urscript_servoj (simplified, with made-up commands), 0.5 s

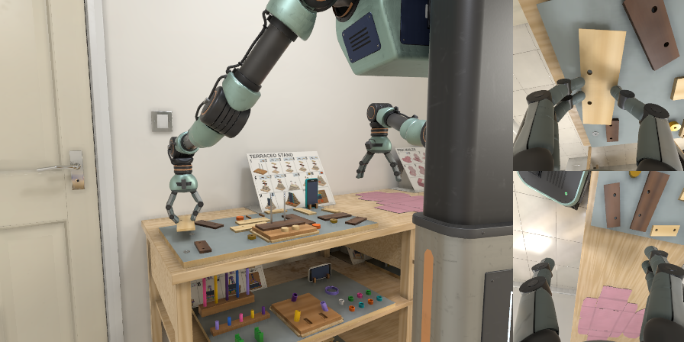R joints 11 -9 101 -9 -111 -32, 466 -190 187, 0 0 -100, 87 50 0, 126, tips 0 -75 146, 12 74 147, -12 74 147. L joints 21 32 53 30 -79 73, 482 520 75, 0 0 -100, 3 -100 0, 36, tips 0 26 145, 12 -27 146, -12 -27 146. Torso joints 870. Base. Camera -530 491 326, 97 -21 -10, -21 -98 -2
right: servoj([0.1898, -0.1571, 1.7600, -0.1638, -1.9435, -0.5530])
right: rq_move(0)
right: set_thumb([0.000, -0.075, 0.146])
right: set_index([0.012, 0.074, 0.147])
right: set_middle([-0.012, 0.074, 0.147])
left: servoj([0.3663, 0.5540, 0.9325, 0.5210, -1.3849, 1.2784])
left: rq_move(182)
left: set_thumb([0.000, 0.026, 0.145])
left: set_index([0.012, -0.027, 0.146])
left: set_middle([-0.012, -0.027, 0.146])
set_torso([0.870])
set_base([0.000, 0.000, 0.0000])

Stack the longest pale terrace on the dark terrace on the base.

right: servoj([0.1895, -0.1574, 1.7600, -0.1644, -1.9426, -0.5531])
left: servoj([0.2810, 0.4164, 1.3219, 0.3995, -1.6217, 1.0372])
left: rq_move(211)
left: set_thumb([0.000, 0.007, 0.138])
left: set_index([0.012, -0.011, 0.141])
left: set_middle([-0.012, -0.011, 0.142])
set_base([0.000, 0.000, -0.0003])
